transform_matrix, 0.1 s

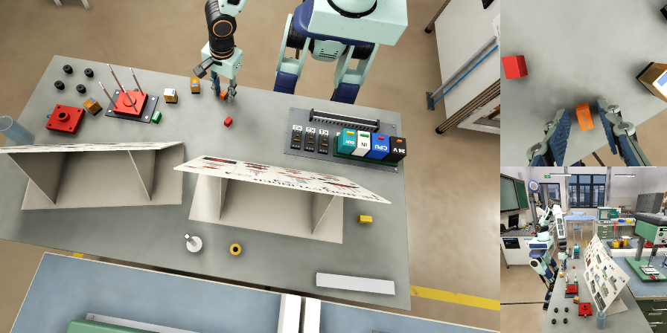R 294 -330 25, -1 -1 -100, -32 -95 1, 38. Base. Camera 848 -194 778, -39 -1 -92, -16 98 5
matrix: 0.948 -0.317 -0.010 0.294 -0.317 -0.948 -0.005 -0.330 -0.008 0.008 -1.000 0.025; gripper: 0.038
base: 0.000 0.000 0.000

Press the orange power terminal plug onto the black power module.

matrix: 0.948 -0.318 -0.010 0.294 -0.318 -0.948 -0.006 -0.330 -0.007 0.008 -1.000 0.025
